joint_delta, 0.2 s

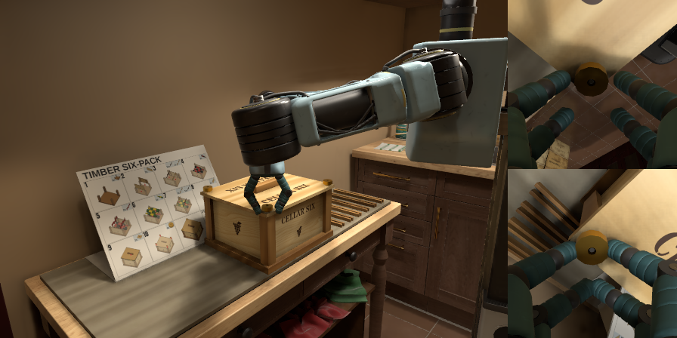R joints 72 26 -73 66 -109 86 95, 597 -162 197, 8 5 -100, -53 85 0, 20, tips 18 -18 130, 19 18 131, -19 5 127, -19 -5 127. L joints 74 46 -85 113 -102 93 -83, 414 159 198, -4 7 -100, -86 -51 0, 34, tips 18 25 131, 19 -26 131, -19 -24 130, -19 25 130. Torso joints 861. Base. Camera 16 906 533, 48 -83 -27, -87 -49 -3

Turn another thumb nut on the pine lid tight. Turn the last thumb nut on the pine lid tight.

R500499500500499500506485t501522490i498466481m500480488r500520488 L484500517500509503707501t500501500i500500500m500500500r500501500 B500500500
